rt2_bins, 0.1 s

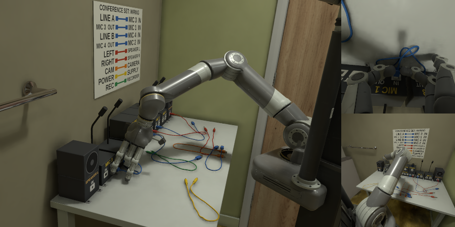R 454 539 37, 21 19 -96, -65 76 1, 9, tips 0 -18 158, 30 94 177, 0 15 160, -30 95 176. Camera -430 1059 574, 74 -60 -30, -61 -79 7

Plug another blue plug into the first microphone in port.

0 128 128 128 128 128 128 255 128 131 125 128 128 128 128 124 123 128 128 128
